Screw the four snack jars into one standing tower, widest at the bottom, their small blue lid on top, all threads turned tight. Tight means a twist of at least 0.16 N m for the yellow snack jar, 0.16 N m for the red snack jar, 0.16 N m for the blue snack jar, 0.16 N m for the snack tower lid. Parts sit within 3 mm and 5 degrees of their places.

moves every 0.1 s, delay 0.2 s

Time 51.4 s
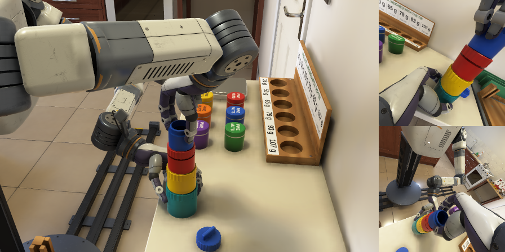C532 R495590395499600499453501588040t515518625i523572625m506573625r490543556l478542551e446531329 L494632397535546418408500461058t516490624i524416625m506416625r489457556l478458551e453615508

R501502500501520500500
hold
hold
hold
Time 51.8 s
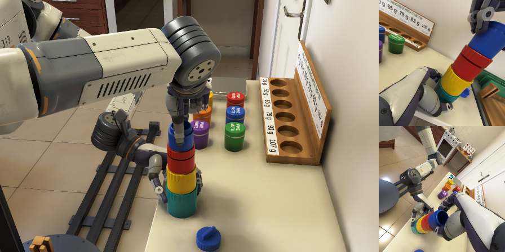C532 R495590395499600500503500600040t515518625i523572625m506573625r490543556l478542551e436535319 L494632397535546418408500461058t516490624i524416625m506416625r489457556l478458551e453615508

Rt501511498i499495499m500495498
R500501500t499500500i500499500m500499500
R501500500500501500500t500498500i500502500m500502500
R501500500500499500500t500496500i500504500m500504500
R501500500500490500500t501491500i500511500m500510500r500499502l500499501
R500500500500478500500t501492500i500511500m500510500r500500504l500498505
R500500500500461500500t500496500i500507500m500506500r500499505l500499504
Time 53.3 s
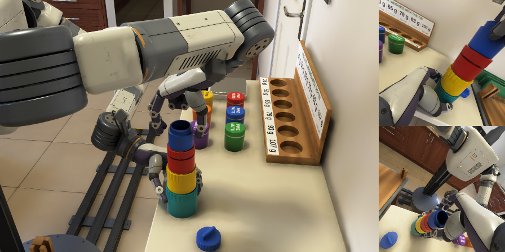C532 R495590395500600501405500532060t515510625i523584625m506584625r490539564l479539559e458537340 L494632397535546418408500461058t516490624i524417625m506416625r489457556l478458551e453615508

R500499500499439500500r500500501e499465531
R501499499499439500500e495470522
R501499499500438500500e490472513
R500500499500439500500e487477503
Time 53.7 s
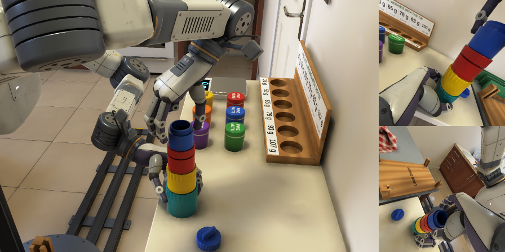C532 R495590395500600500418500442060t515510625i523584625m506584625r490540566l479539560e461527353 L494632397535546418408500461058t516490624i524417625m506416625r489457556l478458551e453615508

R500500499500439500500
R500500500500439500500e484490482
R501500500500439501500
R501500500500439500500
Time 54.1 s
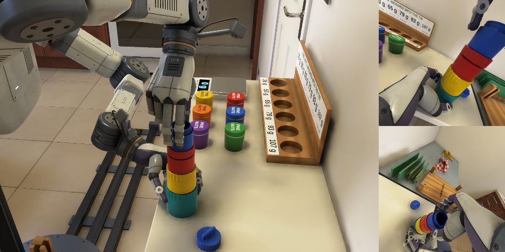C532 R495589394500600500477500403060t515510625i523584625m506584625r490540566l479539560e457518355 L494632397535546418408500461058t516490624i524417625m506416625r489457556l478458551e453615508

R501500500500439500500
R500500500500440500500
R500500500500439500500
R500500501500438500500
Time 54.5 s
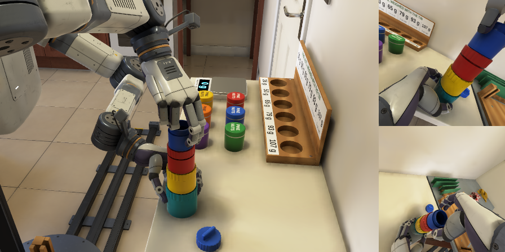C532 R495590395500600500565500424060t515510625i523584625m506584625r490540566l479539560e449519342 L494632397535546418408500461058t516490624i524417625m506416625r489457556l478458551e453615508

R500500500501441500500
R500500500501452500500
R501500500501465500500e479519477
R501500500500482500500
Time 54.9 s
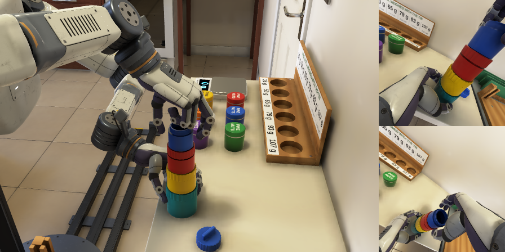C532 R495589395499600499599501486060t515510625i523584625m506584625r490540566l479539560e437529323 L494632397535546418408500461058t516490624i524417625m506416625r489457556l478458551e453615508

hold
hold
R500500500501500500500
hold
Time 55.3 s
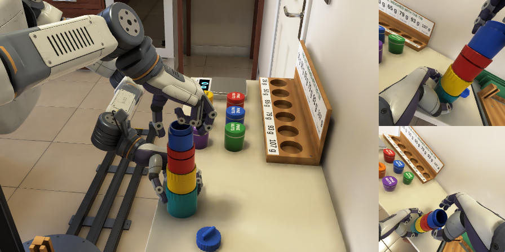C532 R495589395500600499598500518060t515510625i523584625m506584625r490540566l479539560e432534317 L494632397535546418408500461058t516490624i524417625m506416625r489457556l478458551e453615508

hold
R500501499t500505500i500495500m500495500
hold
R500502499i500495500m500495500
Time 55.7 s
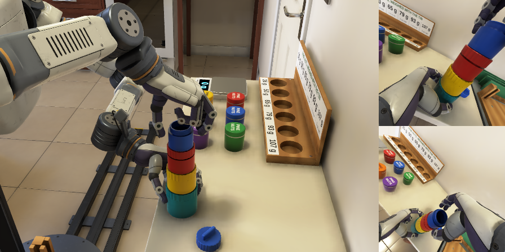C532 R495589395500600500598500518060t515510625i523584625m506584625r490540566l479539560e431534317 L494632397535546418408500461058t516490624i524417625m506416625r489457556l478458551e453615508

Rt500504500i500495500m500495500
Rt500504500i500495500m500495500
Rt500504500i500495500m500495500
Rt500499500i500495500m500495500
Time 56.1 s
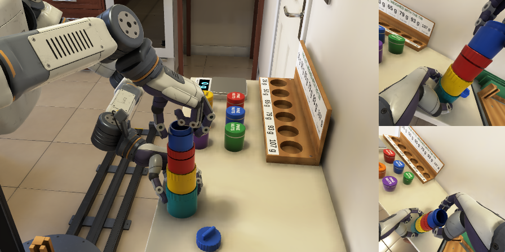C532 R495590395500600500598500518049t515515625i523578625m506579625r490540566l479539560e431535316 L494632397535546418408500461058t516490624i524417625m506416625r489457556l478458551e453615508

Ri501500500m500498500
Rt500509499i500496499m500497499r500500499l500500499
Rt501520497i499493499m500494498r500500497l501500498
Rt502526495i499489498m500490497l501500497
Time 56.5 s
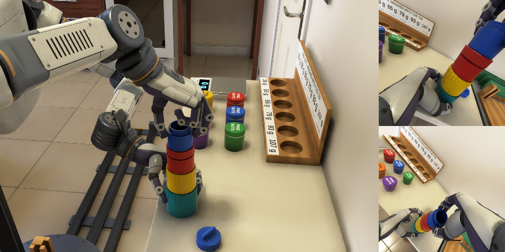C532 R495590395500600500598500518045t515515625i524575626m506574626r490540566l479539560e431535316 L494632397535546418408500461058t516490624i524417625m506416625r489457556l478458551e453615508

R500500500500502500500t502523495r500500497
R500500500500510500500t502524494i499486497m500488496r500500497l501500497
R500500500499521500500i498486497r500500497
R500500500499537500500r500500497l500500498
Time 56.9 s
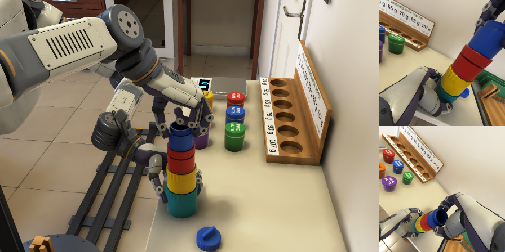C532 R495590395500600500598500517041t515519625i524575625m506574625r490540563l479539557e431535317 L494632397535546418408500461058t516490624i524417625m506416625r489457556l478458551e453615508

R500500500500550500500r500500497l500500498e529470538
R501500500500557500500
R500500500499559500500r499501498l500501498
R500500500499560500500e533481551
